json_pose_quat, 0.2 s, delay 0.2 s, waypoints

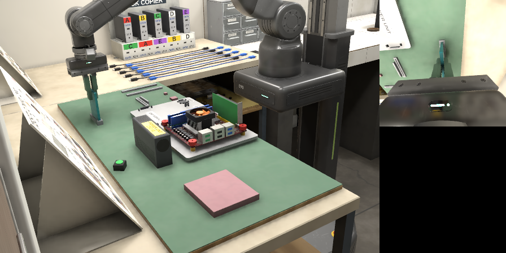R 678 -149 98, 0 0 -100, 100 0 0, 6. Base. Camera 966 997 483, -43 -80 -41, -87 50 -6
{"arm": {"position": [0.678, -0.149, 0.098], "rotation": [0.002, -0.708, -0.706, 0.001], "gripper": 0.006}, "base": [0.000, 0.000, 0.000]}

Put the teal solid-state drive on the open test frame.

{"arm": {"position": [0.655, -0.138, 0.127], "rotation": [-0.001, -0.713, -0.701, 0.003], "gripper": 0.000}}
